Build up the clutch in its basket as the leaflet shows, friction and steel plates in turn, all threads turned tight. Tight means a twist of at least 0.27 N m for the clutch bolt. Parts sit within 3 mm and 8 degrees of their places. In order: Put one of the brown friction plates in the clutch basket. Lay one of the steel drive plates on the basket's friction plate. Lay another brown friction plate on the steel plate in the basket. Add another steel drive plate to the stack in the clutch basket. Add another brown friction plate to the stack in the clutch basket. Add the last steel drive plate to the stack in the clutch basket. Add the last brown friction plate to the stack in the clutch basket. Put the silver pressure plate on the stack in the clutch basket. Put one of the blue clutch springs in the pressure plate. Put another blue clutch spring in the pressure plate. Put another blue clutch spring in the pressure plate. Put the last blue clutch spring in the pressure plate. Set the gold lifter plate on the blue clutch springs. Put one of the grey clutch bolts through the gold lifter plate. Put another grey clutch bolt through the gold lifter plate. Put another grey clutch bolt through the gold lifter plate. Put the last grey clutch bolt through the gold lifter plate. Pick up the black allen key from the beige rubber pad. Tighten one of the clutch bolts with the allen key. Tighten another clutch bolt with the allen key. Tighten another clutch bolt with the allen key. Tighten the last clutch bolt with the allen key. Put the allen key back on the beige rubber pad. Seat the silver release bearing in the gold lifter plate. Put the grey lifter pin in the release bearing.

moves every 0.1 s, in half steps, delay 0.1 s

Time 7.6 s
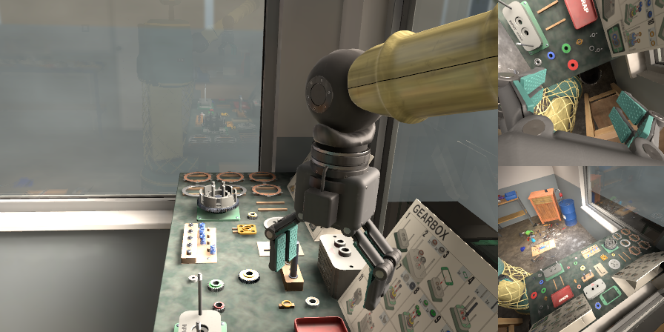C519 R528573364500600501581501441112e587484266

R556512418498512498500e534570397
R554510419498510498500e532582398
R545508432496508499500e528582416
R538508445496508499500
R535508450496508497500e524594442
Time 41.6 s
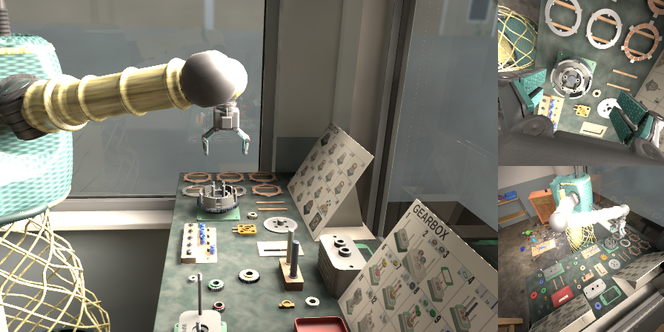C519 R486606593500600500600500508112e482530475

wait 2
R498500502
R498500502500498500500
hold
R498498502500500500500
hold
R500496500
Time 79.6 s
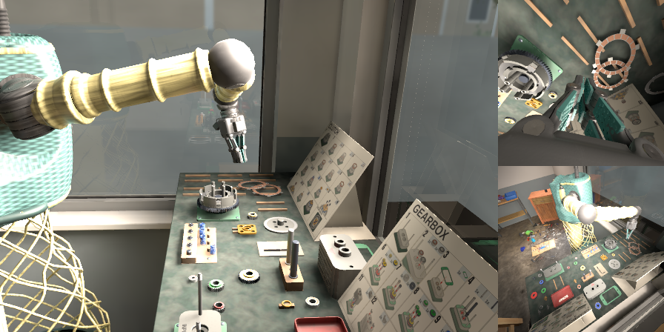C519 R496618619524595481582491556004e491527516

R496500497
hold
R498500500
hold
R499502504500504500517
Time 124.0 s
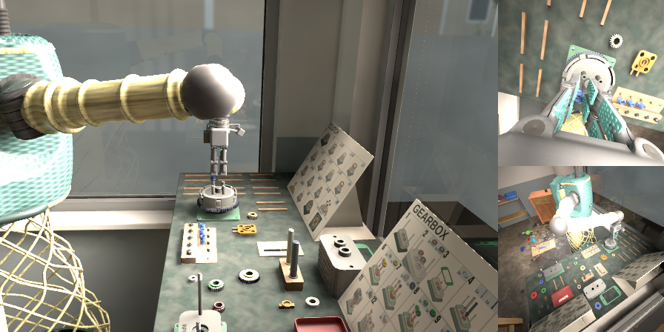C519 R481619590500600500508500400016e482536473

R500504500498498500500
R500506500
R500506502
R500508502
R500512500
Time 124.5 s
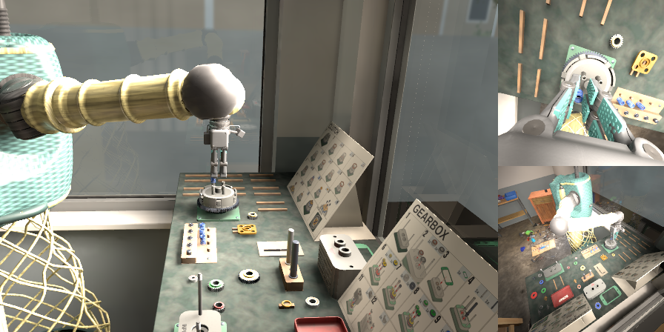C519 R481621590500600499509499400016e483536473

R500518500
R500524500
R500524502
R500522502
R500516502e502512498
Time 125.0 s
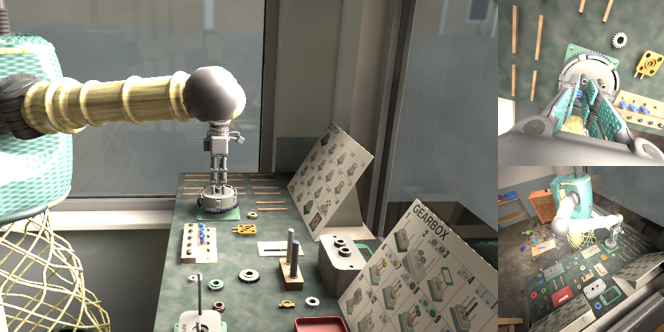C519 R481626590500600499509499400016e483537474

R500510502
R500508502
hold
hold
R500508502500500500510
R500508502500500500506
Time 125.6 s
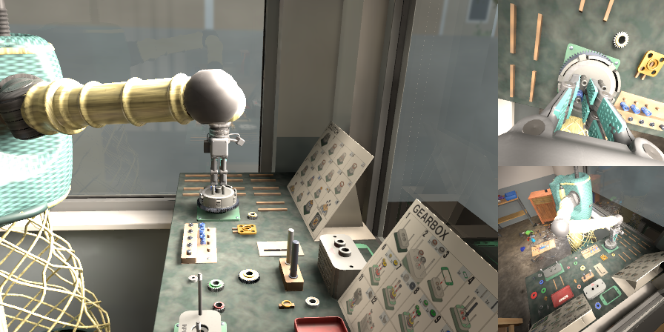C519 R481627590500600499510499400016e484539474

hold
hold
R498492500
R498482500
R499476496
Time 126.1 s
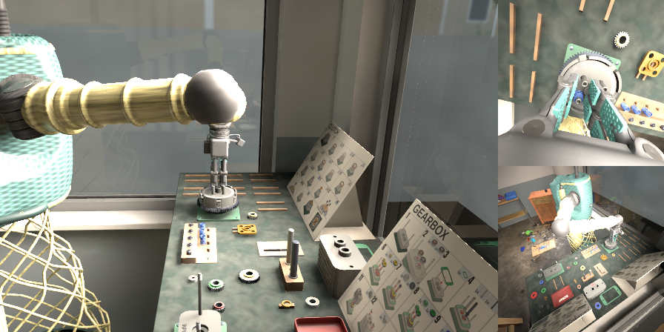C519 R481628590500600499510499400022e484539475

R500476486
R498482467500500500503
R496490443
R494496421e459524414
R494500406e448534402
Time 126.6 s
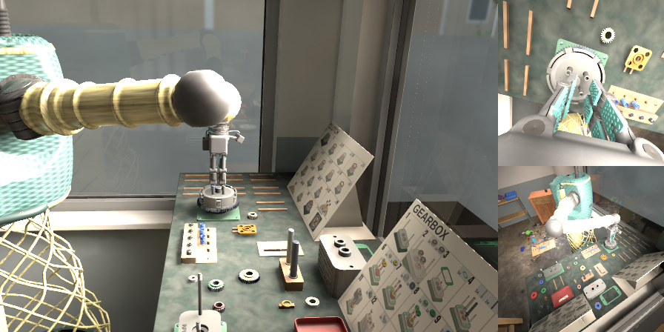C519 R481623580500600500510500400025e479538465

R495502404e441538399
R493506404
R492514406
R494524406
R494534408
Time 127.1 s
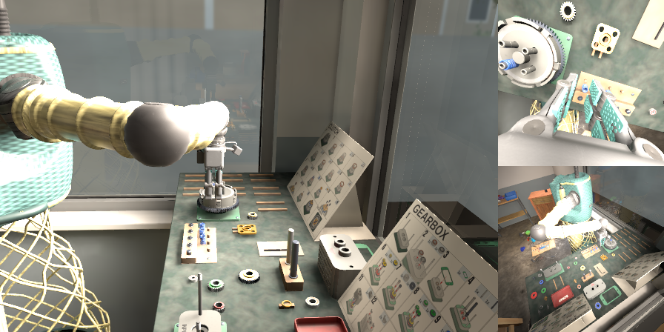C519 R479625554500600500510500400025e462549438

R494538410
R494538423
R496540439500502500500
R497534463
R498524486
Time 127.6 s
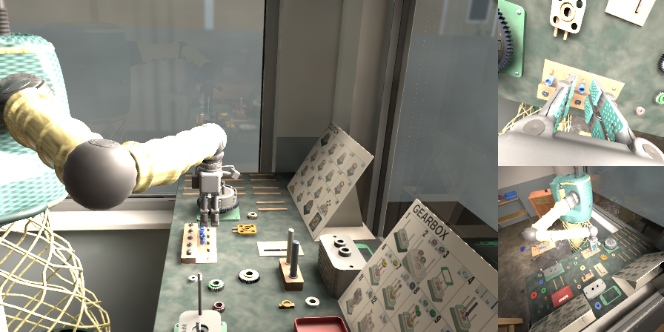C519 R478636532500600501509501400025e442561420

R500514498
R500508500
R498506500
hold
hold
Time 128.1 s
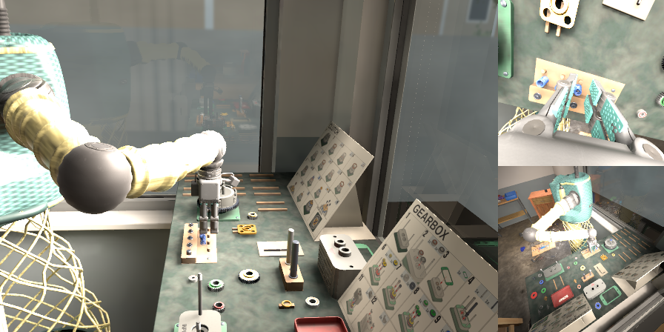C519 R478640531500600500509500400025e440562418

hold
hold
R500498502
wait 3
R500512502
R499524504
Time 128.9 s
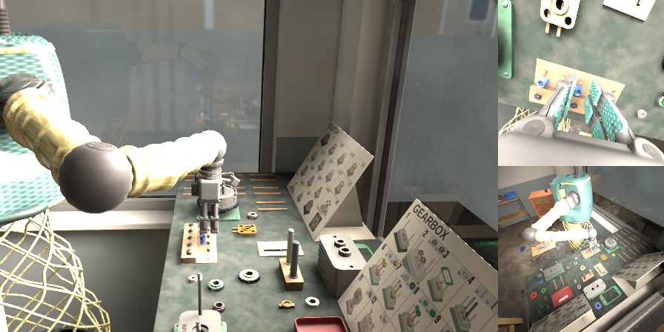C519 R478640531500600500509500400025e440562419

R500526502498498500500
R500522500
R498514500
hold
R500500502
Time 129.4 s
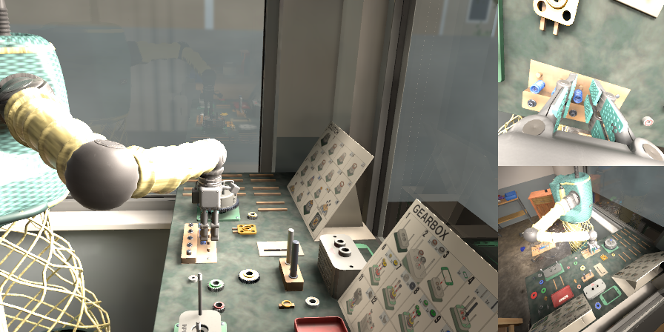C519 R478646532500600499510499400025e443562420

R500500502500500498485
hold
hold
hold
hold
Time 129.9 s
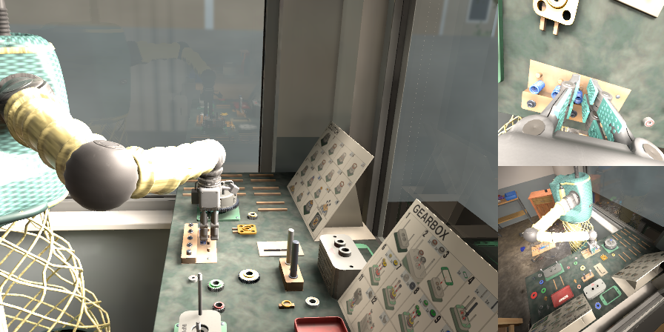C519 R478646532501600499510499400016e442562420

hold
R500488500
R500476502
R499470510
R499466522
R502460543
R506452561
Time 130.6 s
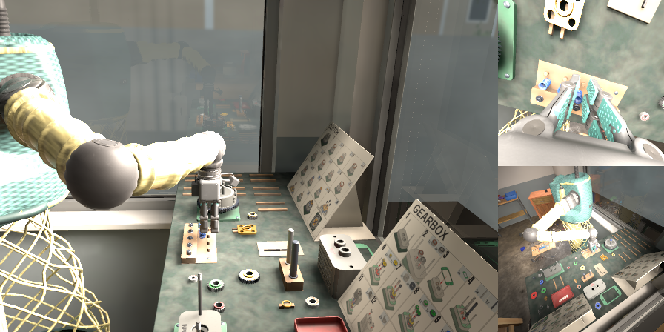C519 R478640534501600500509500400016e443561421

R506444573
R503440579
R503438583e564458565
R505442585e563456575
R506460590e562452579
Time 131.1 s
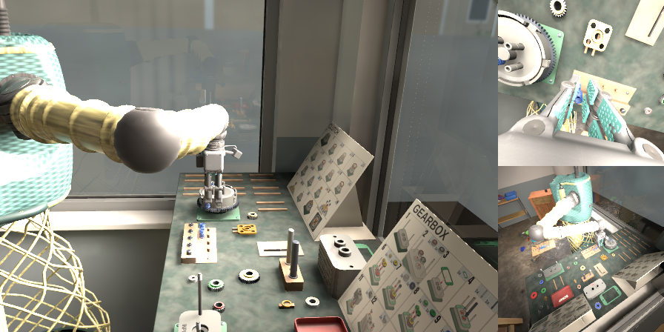C519 R480624554501600499510499400016e460550436

R507472596e562454591
R506486592e557462590
R504496579e544474577
R501502551502502500500
R501506522
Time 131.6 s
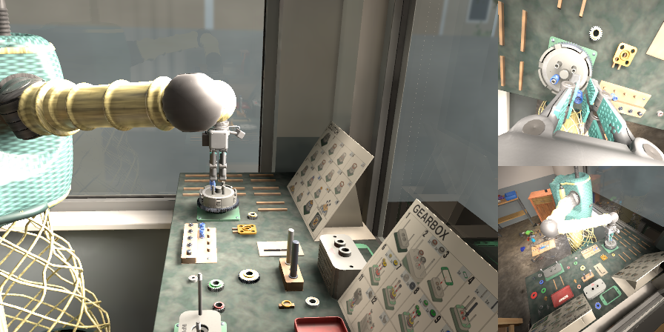C519 R481618578500600499509499400016e477538460

R501508508502500500500
R499506504
R499502504
hold
hold
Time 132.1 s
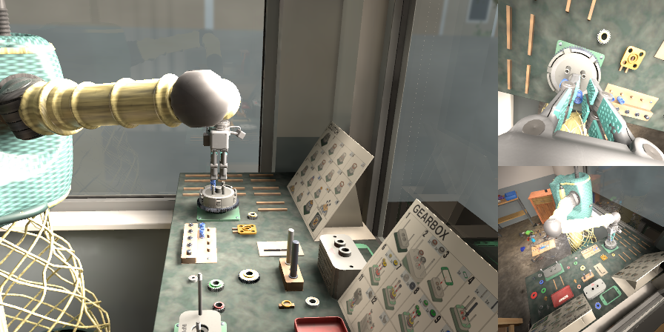C519 R482619582500600500509500400016e479538464

hold
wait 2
R500502500
R502506500
R502508500
R500506502
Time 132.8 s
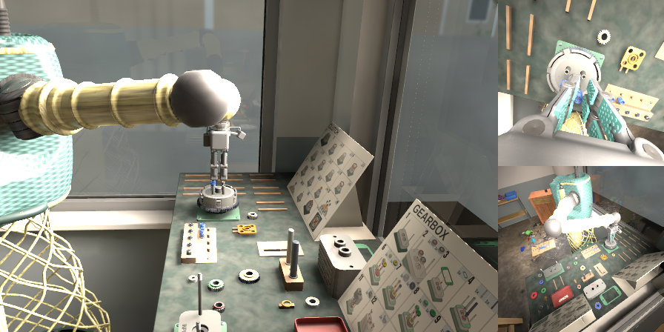C519 R482620582500600500509500400016e479538464

R498508502
R498510500
R498518500
R498526500
R500526500
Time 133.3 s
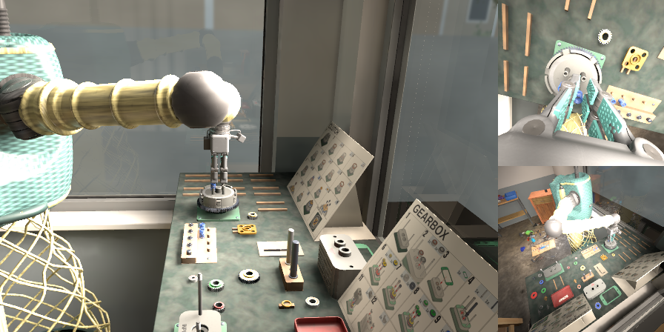C519 R482623582500600500509500400016e479539465

R500520502
R498514502
R498510502
R500504500
hold
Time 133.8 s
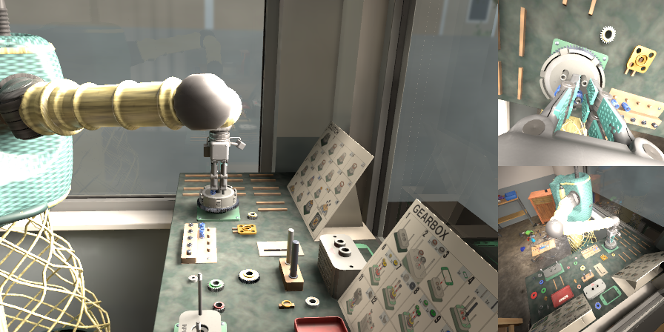C519 R482628582500600499509499400016e480540466

hold
R500504500500500498510
R500504500500500498506
R500504500500500500500
hold
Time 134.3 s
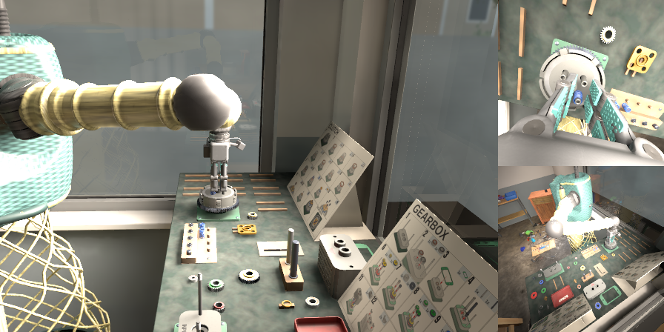C519 R482629582500600500509500400022e480540465

R500494500
R500484502
R498476498e495500491
R495476489
R494482471500500500503
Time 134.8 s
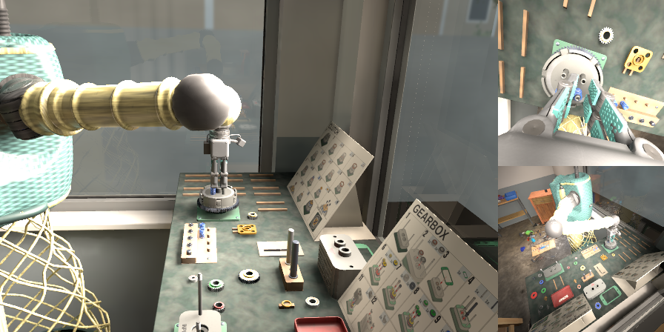C519 R482625581500600500509500400022e479540464

R489488448
R485496429
R483502415
R483516413
R484538421
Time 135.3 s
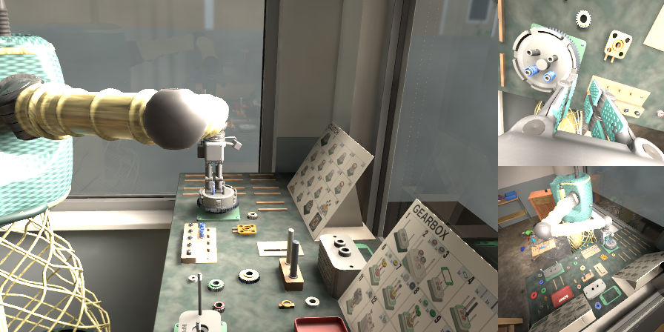C519 R478624563500600500509500400025e469544447

R486554438
R489560458
R493550477
R497530490
R500514498
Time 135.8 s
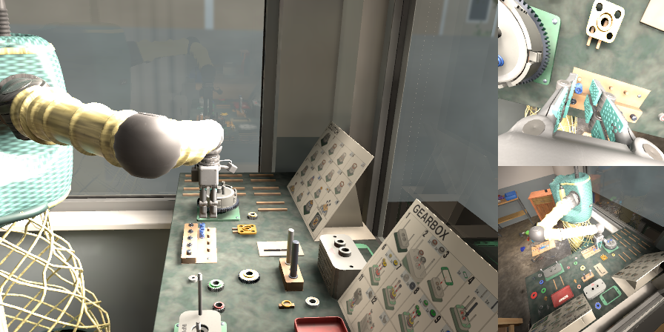C519 R476638550500600500509500400025e459553434

R498510502
R498506502
hold
R500500500
hold
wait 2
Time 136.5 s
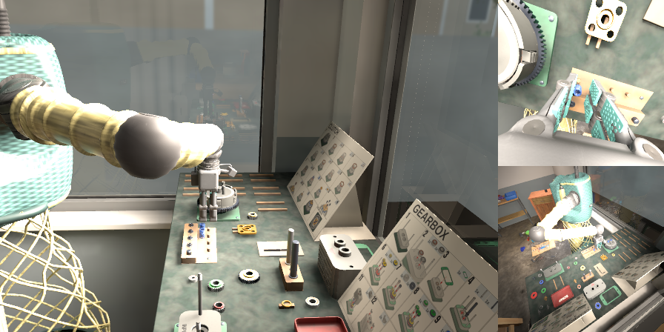C519 R476640550500600500509500400025e459553434

R498512502
R498524502
R500526502
R500522502
R498514502e502510500
R498506502e500510500
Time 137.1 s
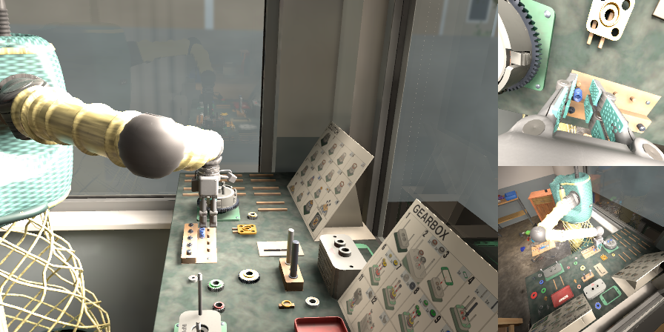C519 R476645550500600500509500400025e460554436

Re500502500
hold
R500498500500500500484
hold
hold
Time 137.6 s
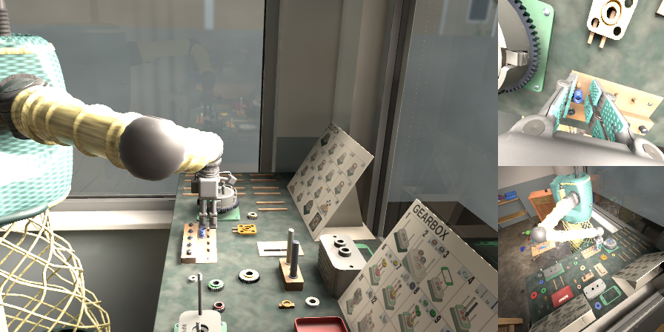C519 R476646550500600500509500400025e460555436

hold
R498500502
hold
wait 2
R500490500
R500478502
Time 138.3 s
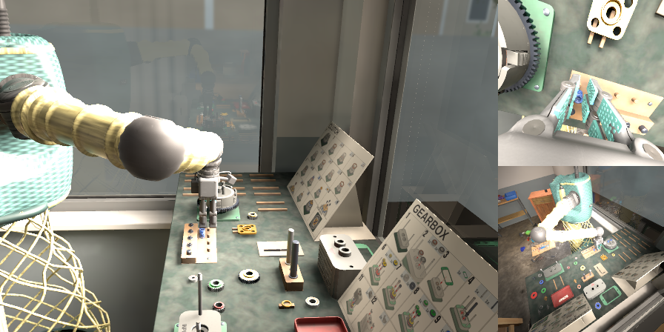C519 R476645550500600500509500400016e460555435

R501464506
R502454514
R507440525
R511426536
R514420544
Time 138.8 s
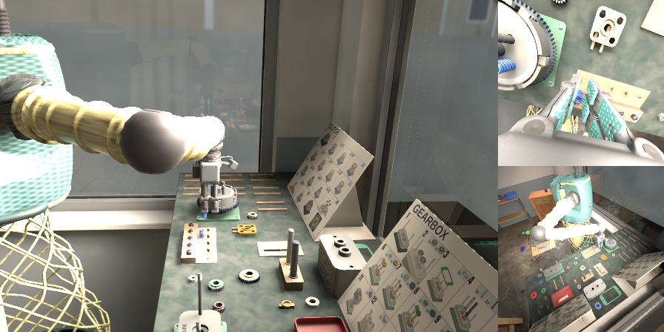C519 R477633554500600500509500400016e461552436

R517424553
R521446567e544462560
R527470582e554466578
R530486589e555466588
R530492591e550468591
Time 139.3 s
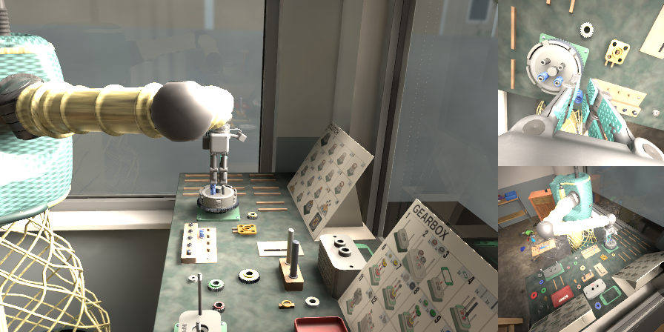C519 R483618572500600499509499400016e472541452

R525496582e541476582
R521502569e533486571
R514506544
R508508519
R503508506
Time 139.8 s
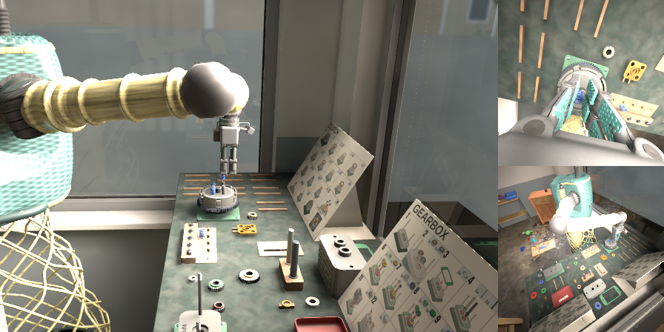C519 R489618590500600499509499400016e482535472

R499506504
R499502504
R500500502
hold
hold
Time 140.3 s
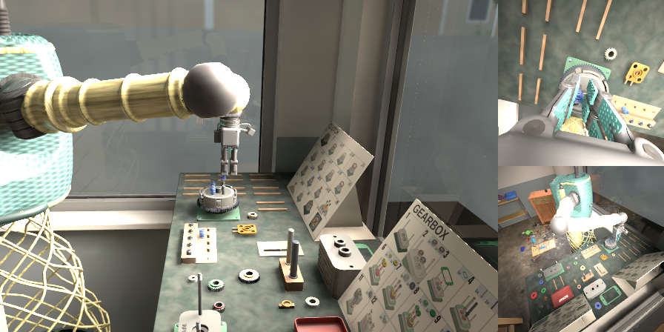C519 R489619591500600500509500400016e483535474

hold
hold
R500502500
R500506500
R500506500
R500506502
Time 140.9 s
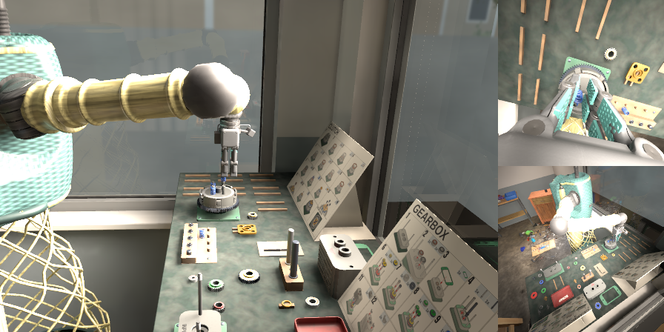C519 R489620591500600500509500400016e483536474

R500508502
R500510500
R500518500
R498524500
R498524502
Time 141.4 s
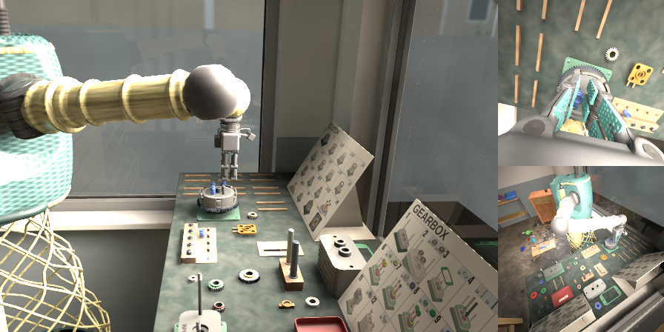C519 R490624591500600500509500400016e483536474

R498522502
R500516500e502512500
R500510500
hold
hold
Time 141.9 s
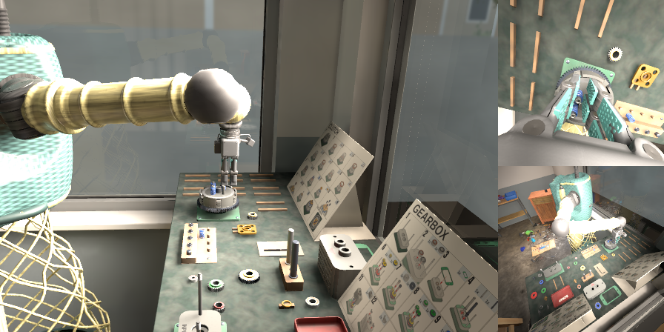C519 R489628591500600500509500400016e484539475

R500504500498500500510
R500504500500500500506
hold
hold
R498492502
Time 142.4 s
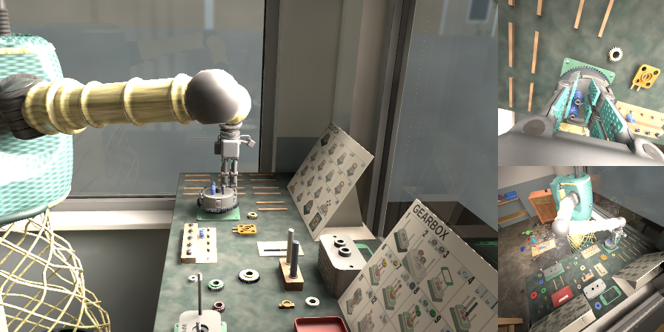C519 R490629591500600500509500400022e484539475

R500482502
R499476496
R494476483
R487484462498500500503
R482492437e471516432
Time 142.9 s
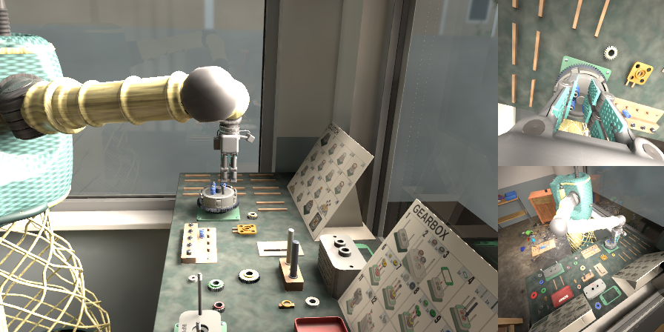C519 R489624588500600500509500400022e483537472

R479496416
R475498404
R473502404500500500500
R473508404
R474522406
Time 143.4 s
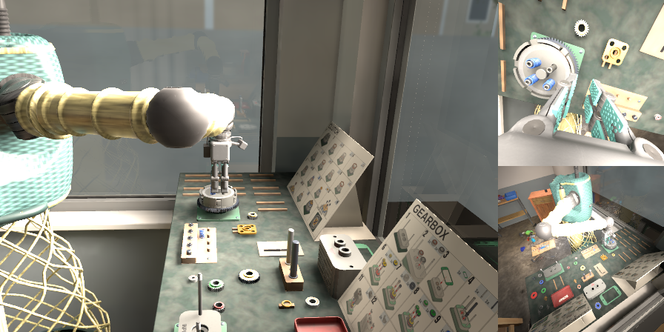C519 R483624563500600500509500400025e470543449

R476538410
R478550422
R482552439
R487544460
R494528481
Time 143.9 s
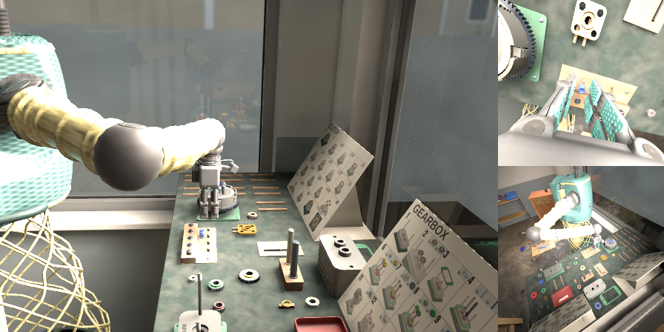C519 R477635542500600500509500400025e452556428

R499518496
R500512502
R500506502
hold
hold
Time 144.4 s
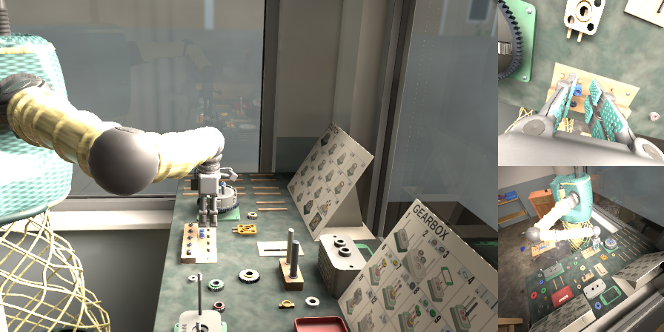C519 R477639541500600499509499400025e450557426

hold
R498506502
R498514502
R498520500
R500524500
R500522502
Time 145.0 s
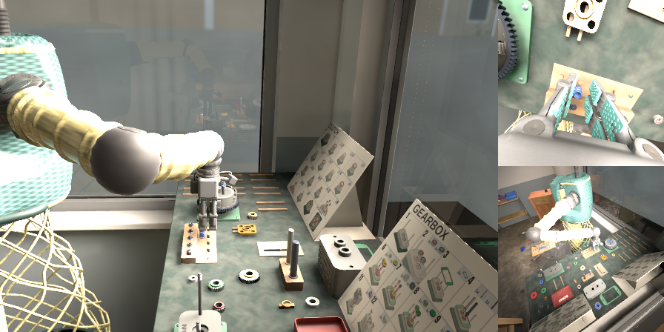C519 R476643541500600499509499400025e451557427

R498514502
R498506502
R498502500
hold
hold
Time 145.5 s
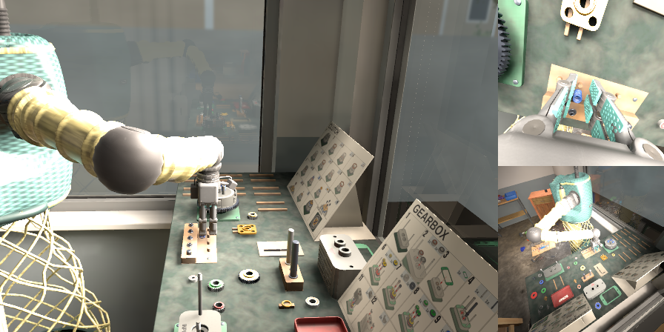C519 R476646541500600499509499400025e452557427

R500500502502500500485
hold
R498498502500500500500
hold
hold
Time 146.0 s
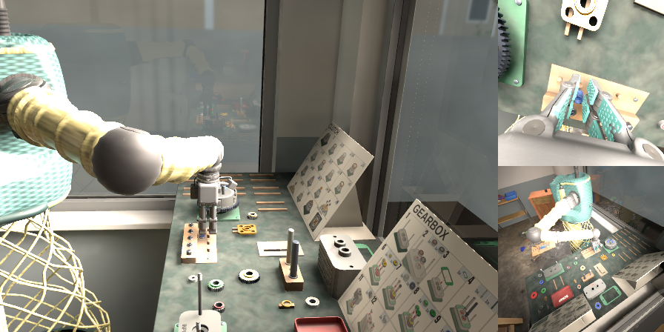C519 R476646541500600500509500400016e451558427

R500500500
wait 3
R500486502
R499472504
R503464510
R507458523
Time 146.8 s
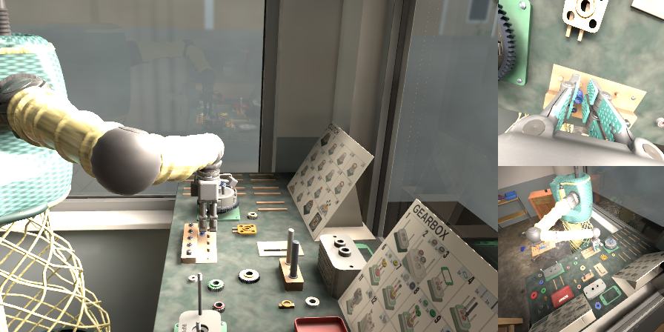C519 R477643541500600500509500400016e451557427

R514444544
R520432561e548468547
R523424570
R522428574
R527444584
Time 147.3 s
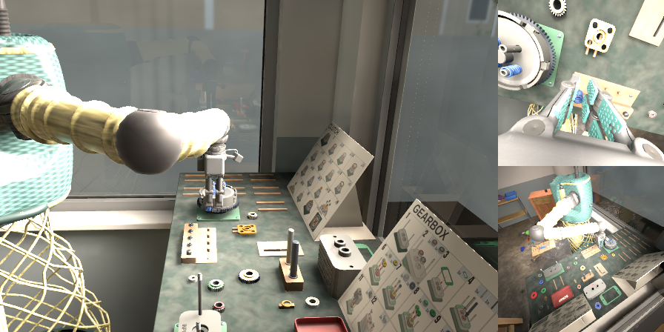C519 R481625556500600500509500400016e464547440

R530462595
R529480597e560460597
R527494586e549478583
R517504555
R509508525
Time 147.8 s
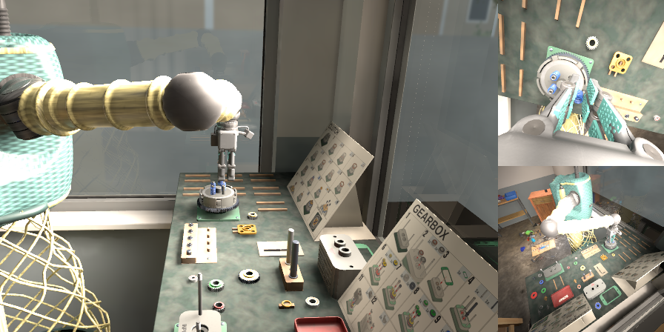C519 R489617578500600499509499400016e477538461

R503508508
R501506506
hold
hold
hold
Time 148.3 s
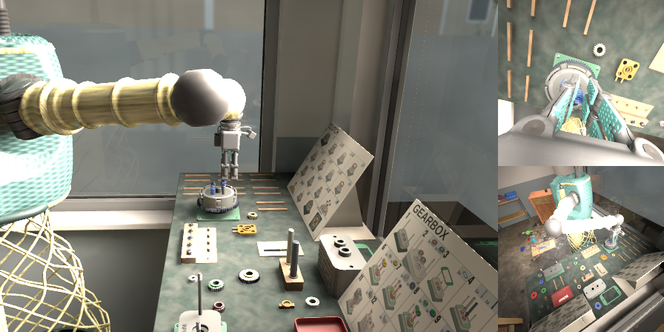C519 R490619582500600500509500400016e479538465

hold
hold
hold
R500502502498500500500
R500504502
R500506500
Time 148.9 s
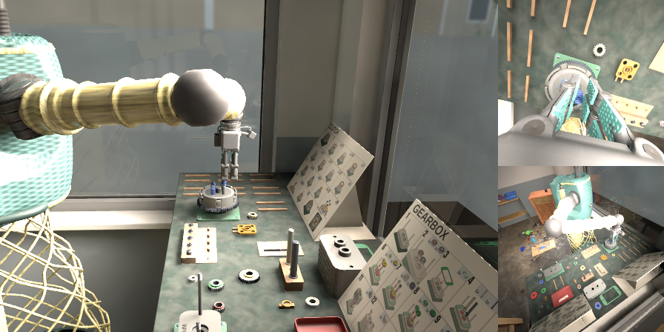C519 R490619582500600500509500400016e479537465

R498506500
R498508500
R500512500
R500518502
R498524500
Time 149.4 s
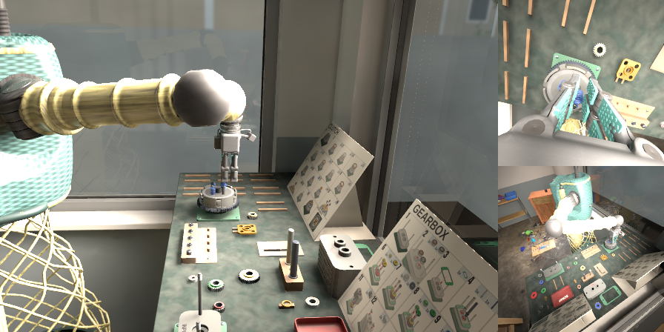C519 R490622582500600499509499400016e479538466

R498526500
R498522500
R500514502
R500508502
R500504500
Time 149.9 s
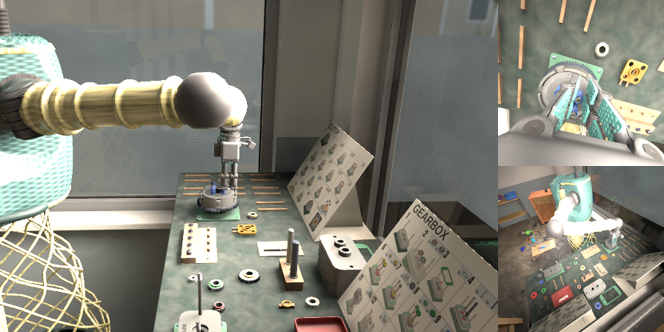C519 R490628582500600499509499400016e480539467

hold
hold
R498502500500500500510
R498502500500500500506
hold
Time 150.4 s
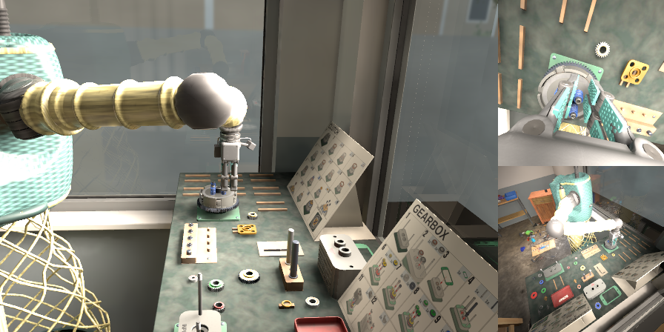C519 R490629582500600500509500400026e480540467

hold
R500494500
R500482502
R503476496500500500540
R506476489500500500540e492504485
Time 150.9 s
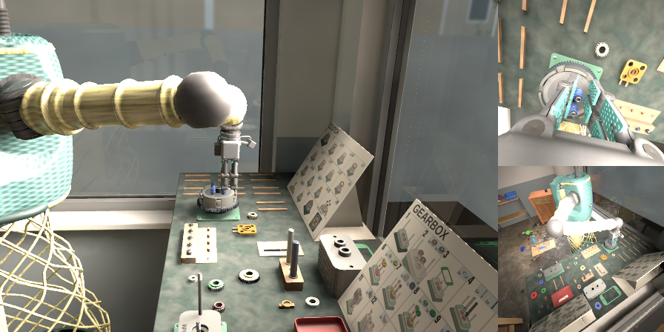C519 R490626582500600500509500400023e480539466

R514482470500500500540
R525490447500500500520
R534502428
R539514420
R539532422e464534441
